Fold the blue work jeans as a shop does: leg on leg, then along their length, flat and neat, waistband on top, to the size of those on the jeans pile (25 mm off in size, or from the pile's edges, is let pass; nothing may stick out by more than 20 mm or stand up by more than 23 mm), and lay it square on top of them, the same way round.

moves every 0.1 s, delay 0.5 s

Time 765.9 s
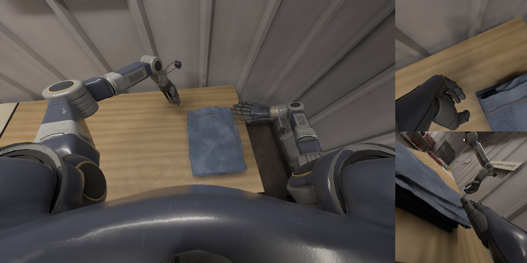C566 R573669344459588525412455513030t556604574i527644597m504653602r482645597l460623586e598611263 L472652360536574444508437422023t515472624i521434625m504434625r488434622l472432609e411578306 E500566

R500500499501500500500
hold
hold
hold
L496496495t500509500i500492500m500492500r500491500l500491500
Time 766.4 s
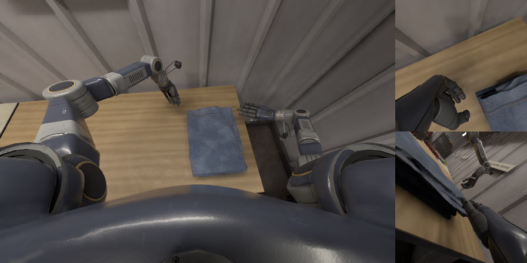C566 R578672345460585534412454513030t556604574i527644597m504653602r482645597l460623586e597612263 L472652360536574444508437422023t515472624i521434625m504434625r488434622l472432609e411578306 E500566

L492491490501500500500t500515500i500486500m500486500r500486500l500486500
L488487485m500487500r500489500l500487500
L485484480501500500500i500493500r500493500
L485481476l500498500
L486479473501500500500
L488478472e477485483
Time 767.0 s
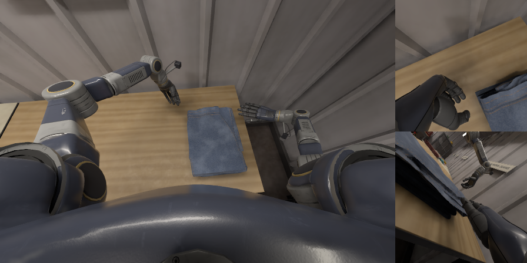C566 R578672345460585534412453513030t556604574i527644597m504653602r482645597l460623586e597612263 L471651359536575444508438422032t515477625i521430625m504430625r488429622l472427609e408577304 E500566

L490477471501500500500e478484482
L493478470501499499500
L494479470501497498500
L495480471501494496500
L497482472501491494500
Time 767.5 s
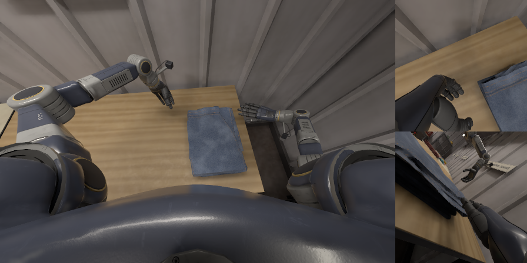C566 R578672345460585534412453513030t556604574i527644597m504653602r482645597l460623586e597612263 L464641347536576446509440421052t515487624i521420625m504419625r488419622l472417609e394571294 E500566

L498485475501490494500e484500471
L498488478502490494500e487500472
L499489480502490493500e489503471
L500489480501490493500e491506471
L500490480501491493500e492506470
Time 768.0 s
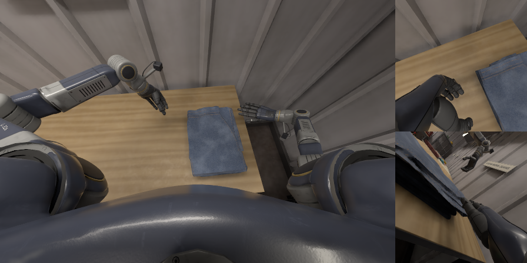C566 R578672345460585534412453513030t556604574i527644597m504653602r482645597l460623586e597612263 L461630332543576451512442420052t515487624i521420625m504419625r488419622l472417609e382568280 E500566

L500490481502491494500e494505471
L500491483501491494500e495505472
L501493485501492494500e498505476
L501495488501494496500e498503481
L500496491501496498500
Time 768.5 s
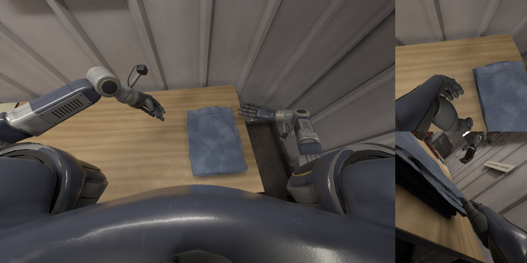C566 R578672346460585534412454513030t556604574i527644597m504653602r482645597l460623586e597612263 L461623321561571464521442421052t515487624i521420625m504419625r488419622l472417609e376569262 E500566

L500497495500498499500
L500499498500499499500
hold
hold
hold
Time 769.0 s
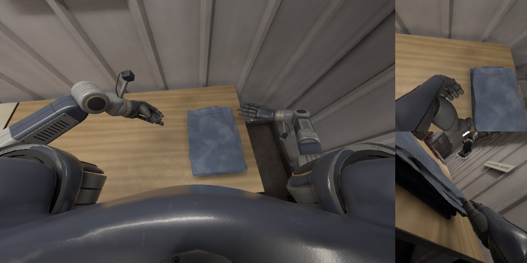C566 R578672346460585534412454513030t556604574i527644597m504653602r482645597l460623586e597612263 L462618313572565477527442423053t515487624i521420625m504419625r488419622l472417609e374571250 E500566

hold
R500500499
L500500499
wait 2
R495497500499499500500 L500500499
R489495501498498500500
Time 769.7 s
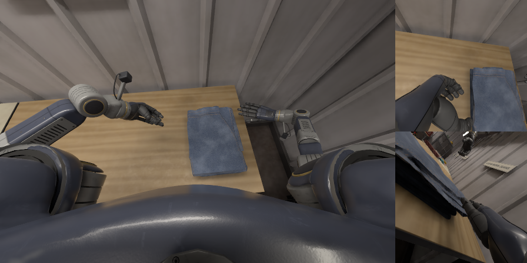C566 R578672346460585534412454513030t556604574i527644597m504653602r482645597l460623586e597612263 L462618313573565477528442423053t515487624i521420625m504419625r488419622l472417609e374572249 E500566

R483494502497497501500
R478493503496496501500
R473492504496496501500e499498508
R470493504496496501500
R470495503496495501500
R469496503496495501500
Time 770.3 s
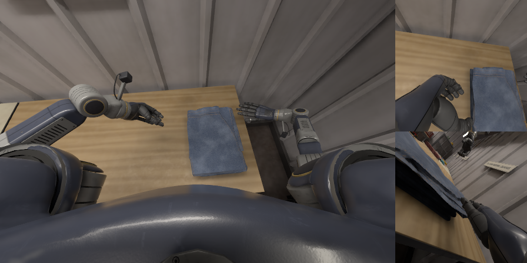C566 R575671346459586531412454512030t556604574i527644597m504653602r482645597l460623586e597612264 L462619313573565477528442423053t515487624i521420625m504419625r488419622l472417609e374572249 E500566

R469498504496496501500
R469499504496496501500
R470499503497496501500
R470499503497496501500e493497515
R469500503497496501500
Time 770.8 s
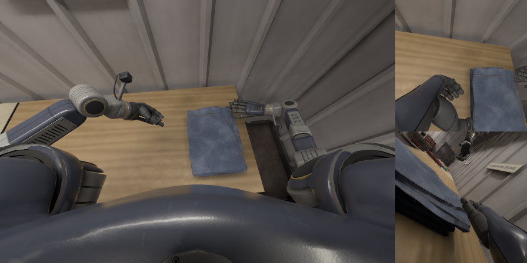C566 R559668348455587520412453508030t556604574i527644597m504653602r482645597l460623586e595612269 L462619313573565477528442423053t515487624i521420625m504419625r488419622l472417609e375572249 E500566

R469500503497496501500
R469500503497496500500
R470500503498496500500
R470501503498496501500
R470502502498497501500
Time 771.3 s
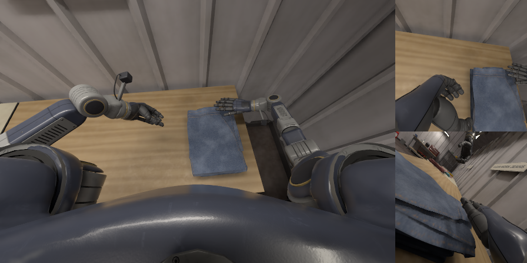C566 R540668351453588509412452504030t556604574i527644597m504653602r482645597l460623586e590611277 L462619313573565477528442423053t515487624i521420625m504419625r488419622l472417609e375572249 E500566

R474505500499498500500
R479509499e489499509
R487511498
R495510498
R499505498500500501500
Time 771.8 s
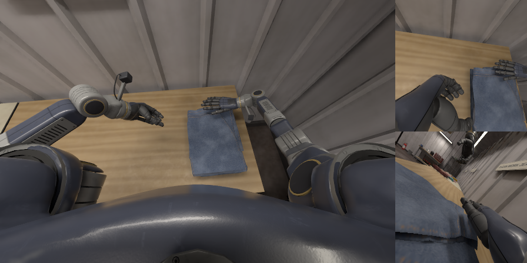C566 R524668352451587501413451500030t556604574i527644597m504653602r482645597l460623586e582610286 L462619313573565477528442423053t515487624i521420625m504419625r488419622l472417609e375572249 E500566

R501501499
hold
hold
hold
hold
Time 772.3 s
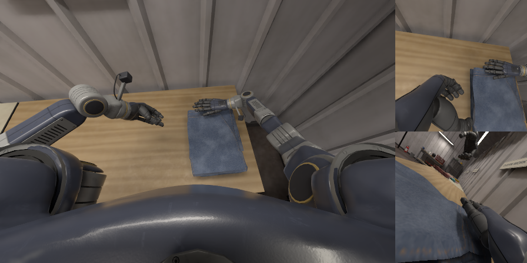C566 R516674352451587500413451500030t556604574i527644597m504653602r482645597l460623586e577610288 L462619313573565477527442423053t515487624i521420625m504419625r488419622l472417609e375572249 E500566

hold
R501499499
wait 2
R501501499
R501503499
R500504499
R500505499
R500505499
R500504499
R501504499
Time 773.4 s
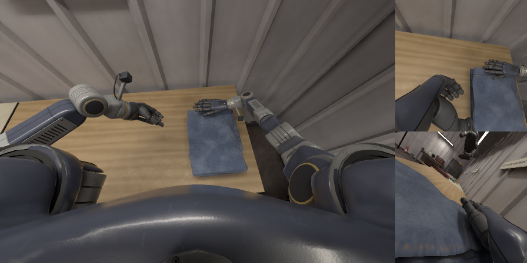C566 R516674352451587500413451500030t556604574i527644597m504653602r482645597l460623586e577610289 L462619313573565477527442423053t515487624i521420625m504419625r488419622l472417609e375572249 E500566

R501505498
R500505498
R500505498
R501505499
R501505499
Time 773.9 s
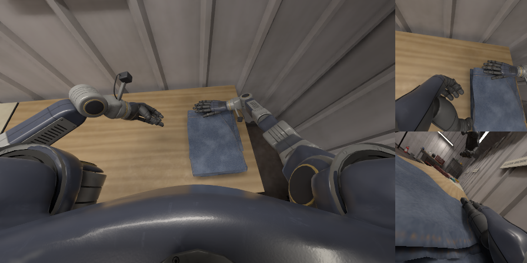C566 R516677353451587500413451500030t556604574i527644597m504653602r482645597l460623586e574610291 L462619313573565477527442423053t515487624i521420625m504419625r488419622l472417609e375572249 E500566

R500505499
R500505499t501499500
R501505498
R500506498t500500501
R501507498
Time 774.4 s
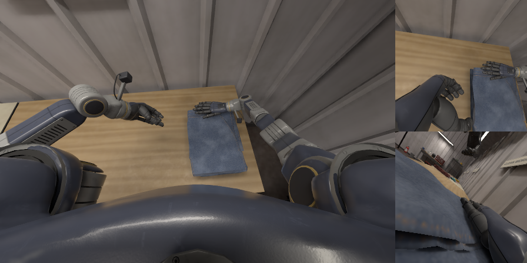C566 R516680353451587500413451500030t556604574i527644597m504653602r482645597l460623586e571609292 L462619313573565477527442423053t515487624i521420625m504419625r488419622l472417609e375572249 E500566

R501508497i500500499
R501508497t499500501
R501499499500500500500
hold
Rt498500502
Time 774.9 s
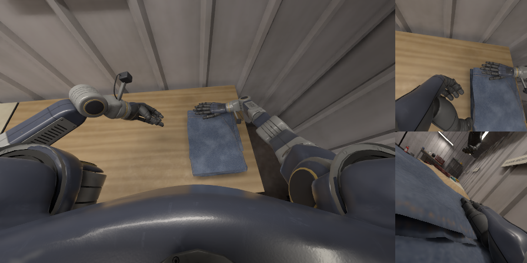C566 R516683353451587500413451500030t556604574i527644597m504653602r482645597l460623586e567607296 L462619313573565477527442423053t515487624i521420625m504419625r488419622l472417609e375572249 E500566

Ri500500501
Rt499500501
Ri500499501
hold
hold
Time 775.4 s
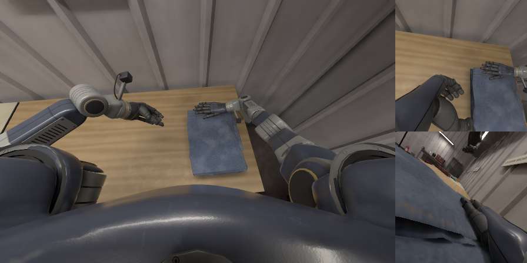C566 R516682354452587500413452500030t557604574i527644596m504653602r482645597l460623586e568608296 L462619313573565477527442423053t515487624i521420625m504419625r488419622l472417609e375572250 E500566

hold
Rt497500501
hold
Rt497500501
hold
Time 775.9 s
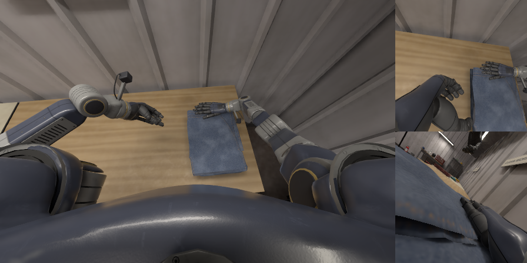C566 R516682353451587500413451500030t557604574i527643597m504653602r482645597l460623586e568608296 L462619313573565477527442423053t515487624i521420625m504419625r488419622l472417609e375572249 E500566

hold
hold
Rt500499501
Rt501499501
R501502498
R501503498
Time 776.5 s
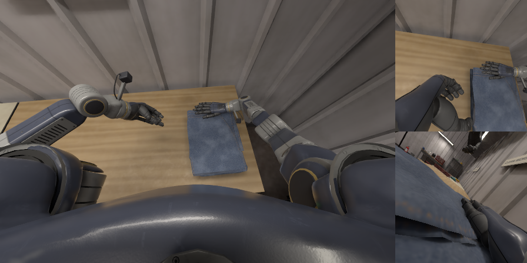C566 R516682353451587500413451500030t554604575i527643597m504653602r482645597l460623586e568608296 L462619313573565477527442423053t515487624i521420625m504419625r488419622l472417609e375572249 E500566

R501504498t501500501
R501505497
R501505497
hold
hold
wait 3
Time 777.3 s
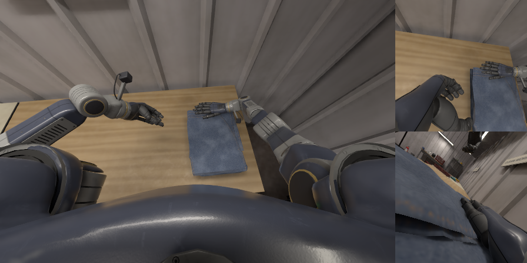C566 R516683354451587500413451500030t556604574i527643597m504653602r482645597l460623586e566607298 L462618313573565477527442423053t515487624i521420625m504419625r488419622l472417609e375572250 E500566

Rt498500502
hold
Rt497500502
Rt499499502m500500501
Rt497500502
hold
Rm500501499
Rm500501498
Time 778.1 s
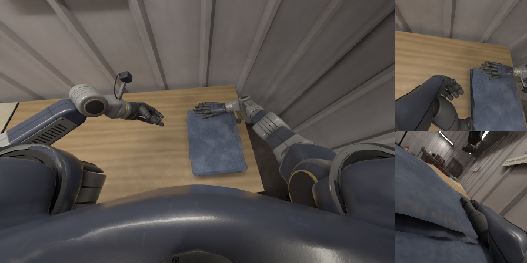C566 R516683354451587500413451500030t556604574i527643597m504653602r482645597l460623586e566607298 L462619313573565477527442423053t515487624i521420625m504419625r488419622l472417609e375572250 E500566

hold
Rm500501498
Rt497500501m500502497
Rt496501501m500502497
R501503497
R501499497t497500501m500502496
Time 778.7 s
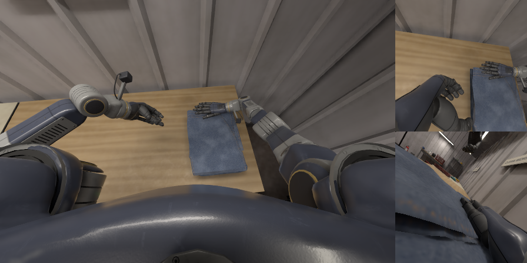C566 R516683354451587500413451500030t556604575i527643597m504653603r482645597l460623586e565607298 L462619313573565477527442423053t515487624i521420625m504419625r488419622l472417609e375572250 E500566

R501494497t498500501m500502496
R502489497t498500501m500503494
R503484496m500504492
R506480496m500503495
R510481495t501500500m500500499
R515486494499501500500t502500499m500498503
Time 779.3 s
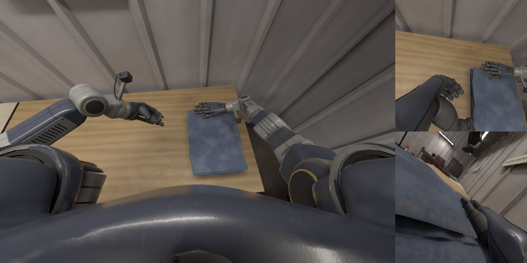C566 R517682354452587500413452500028t554604575i527643597m504652604r482645597l460623586e569608295 L462619313573565477527442423053t515487624i521420625m504419625r488419622l472417609e375572250 E500566

R518489494499502500500t502500499
R519491493499502500500e516500488
R520492493499502499500
R520492494499502499500t501499500
R520493493499502500500
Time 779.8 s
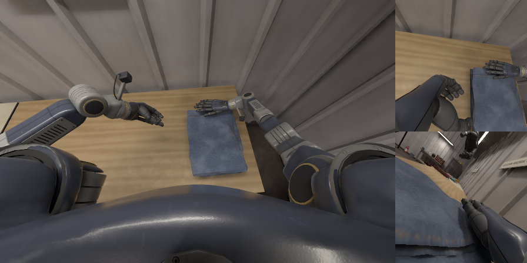C566 R520673352451587500413451500030t554604575i527643597m504655599r482645597l460623586e579611287 L462618313573565477527442423053t515487624i521420625m504419625r488419622l472417609e375572249 E500566

R520493493499502500500t499500500
R520493494499502499500t500501500
R520493494498502499500
R520493494498502499500
R520494495499502499500
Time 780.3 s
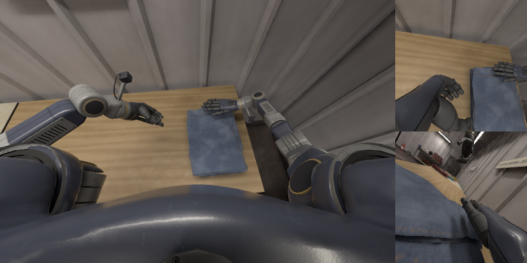C566 R531669349453588500412453505030t556604574i527643597m504653602r482645597l460623586e587612279 L462618313573565477527442423053t515487624i521420625m504419625r488419622l472417609e375572249 E500566

R520493495499501499500e510495495
R520493495498502499500e511494497
R520494495497502499500
R520495495496502499500
R521495496496502499500
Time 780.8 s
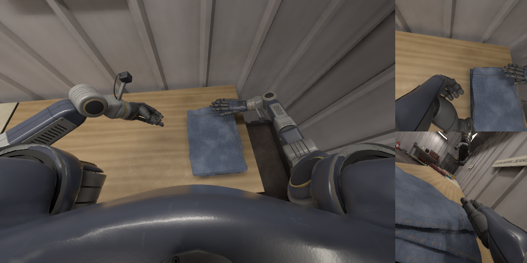C566 R542665346454589500412454510029t556604574i527643597m504653602r482645597l460623586e592612274 L462618313573565477527442423053t515487624i521420625m504419625r488419622l472417609e375572249 E500566

R521494496496502499500
R520494496495502499500
R520495496494501499500
R521495497494501499500
R520495497494502499500
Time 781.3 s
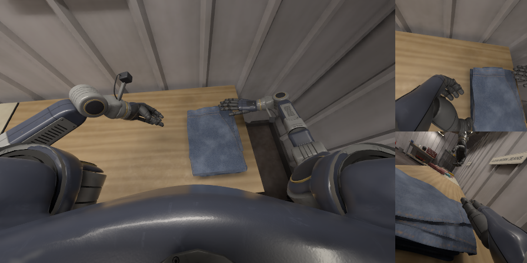C566 R553662344456590497411456515029t556604574i527643597m504653602r482645597l460623586e596609271 L462619313573565477528442423053t515487624i521420625m504419625r488419622l472417609e375572249 E500566

R520495496493502498500
R521496496493502498500
R520496497493502499500e507487510
R518496498493501499500
R515497498494501498500
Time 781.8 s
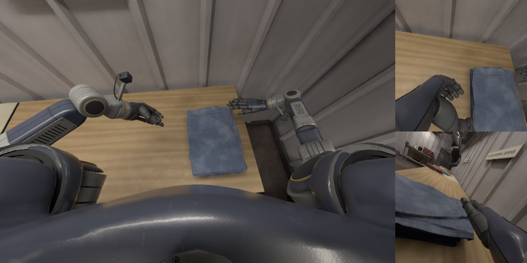C566 R565660342457590489411460522029t556604574i527643597m504653602r482645597l460623586e600606273 L462619313573565477528442423053t515487624i521420625m504419625r488419622l472417609e375572249 E500566

R511498498496501499500
R507498498498501499500
hold
R500499499500500500500
R500500499
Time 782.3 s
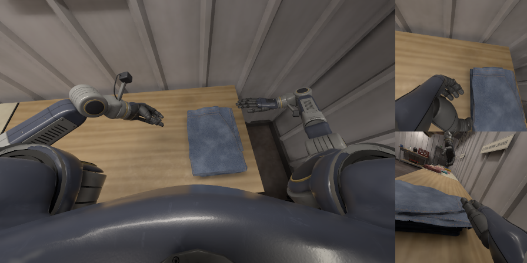C566 R576658340458589479411466530029t556604574i527643597m504653602r482645597l460623586e603600277 L462619313573565477528442423053t515487624i521420625m504419625r488419622l472417609e374572249 E500566

hold
hold
R501496496 L497499498t500503500i500497500m500497500r500497500l500497500
R503493493500501499500 L494498496501501501500t500511500i500488500m500489500r500489500l500489498
R506489489499503499500 L491496494502502501500t500519500i500481500m500481500r500481500l500484495
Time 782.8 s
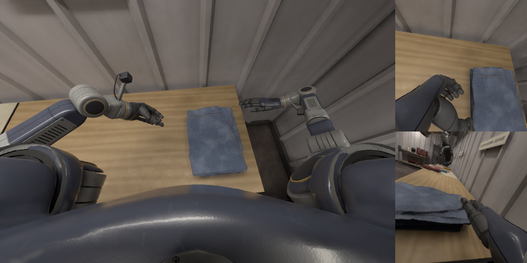C566 R578657340459588477411467533029t556604574i527643597m504653602r482645597l460623586e603599278 L462619313573565477528442423053t515487624i521420625m504419625r488419622l472417609e374572249 E500566

R508486486499503499500 L489495493502502501500t500521499i500479499m500479500r500480500l500484493
R508485485500503499500 L487494493502502501500t500514498
R508483484500504499500 L486494493502503502500r500493499
R510482483499504499500 L485495493502503502500m500498500
R510482484499504499500 L485494492502502501500r500499500
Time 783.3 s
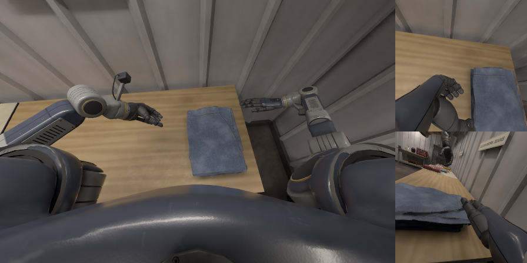C566 R579655338459588477411468534029t556604574i527643597m504653602r482645597l460623586e605600273 L460618312572565477527443423068t515494625i521411626m504412625r488411622l472409608e374571245 E500566

R510483484500504499500e508498479 L485494492502502501500
R510483483500503499500 L485494492502503502500
R510482483500503499500 L485494492502503502500
R509482484499504499500 L486495493502503501500
R508484485499504500500 L487495493501502501500
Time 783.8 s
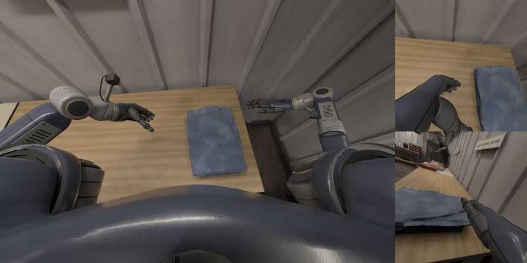C566 R585645329460589479414471541029t556604574i527643597m504653602r482645597l460623586e609602260 L451615308569569477525447419096t515512623i521394624m504394625r488393621l472396602e374569236 E500566

R508486487500503500500 L488495494501502501500e502494489
R506489490500502499500 L490496495501502501500
R504492492 L493498496501501501500
R502495495499501500500
L499499499
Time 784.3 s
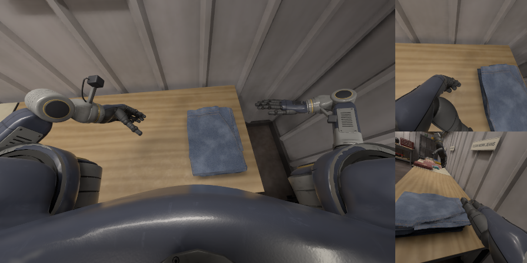C566 R590636321460590482416473548029t556604574i527643597m504653602r482645597l460623586e611601249 L443612305566571476522451416096t515512623i521394624m504394625r488393622l472396602e376567226 E500566

L500499499
R500500500
hold
hold
hold
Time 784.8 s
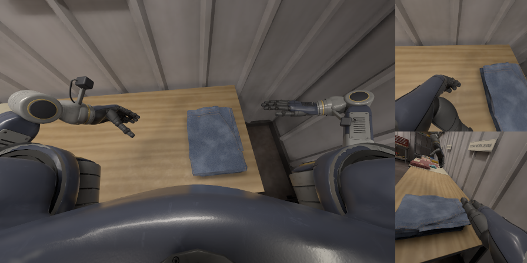C566 R592632318461590482417474550029t556604574i527643597m504653602r482645597l460623586e612601245 L440611304564573475522452415096t515512623i521394624m504394625r488393622l472396602e376566223 E500566

hold
hold
hold
hold
hold
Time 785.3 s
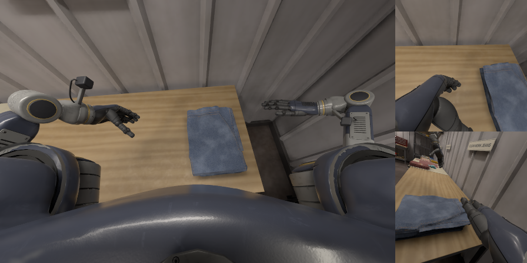C566 R593632318460590482417474550029t556604574i527643597m504653602r482645597l460623586e612601246 L440611304564573475522452415096t515512623i521394624m504394625r488393622l472396602e376565223 E500566

hold
hold
hold
hold
hold
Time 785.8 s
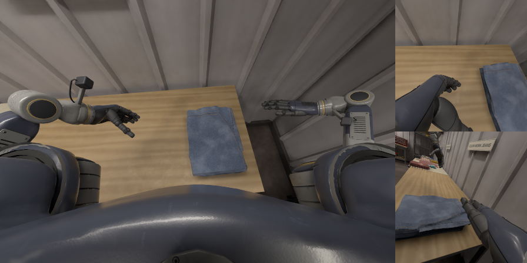C566 R593632318460590482417474550029t556604574i527643597m504653602r482645597l460623586e612601246 L440611304564572475522452415096t515512623i521394624m504394625r488393622l472396602e376565223 E500566

hold
hold
hold
hold
hold
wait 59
done
